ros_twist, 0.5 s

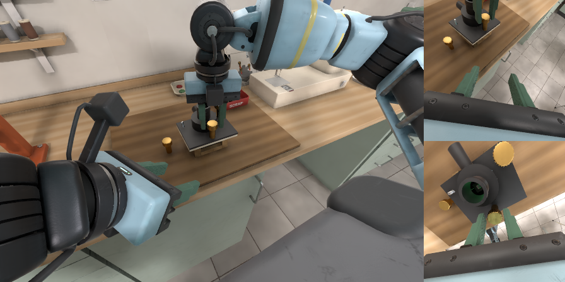R 495 -206 1026, 0 1 -100, -35 -93 0, 33. L 361 -67 1062, 36 -64 -68, -88 -48 -1, 56. Base. Head -29 45. Camera 188 -39 1308, 63 -34 -70, -48 -88 0

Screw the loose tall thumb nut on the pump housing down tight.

right_twist: {linear: {x: 0.000, y: 0.000, z: 0.000}, angular: {x: 0.00, y: -0.02, z: 2.08}}
right_gripper: {position: 0.033}
left_twist: {linear: {x: 0.000, y: 0.000, z: 0.000}, angular: {x: 0.00, y: 0.00, z: 0.00}}
left_gripper: {position: 0.056}
cmd_vel: {linear: {x: 0.000, y: 0.000}, angular: {z: 0.000}}
head: {pan: 0.00, tilt: 0.00}
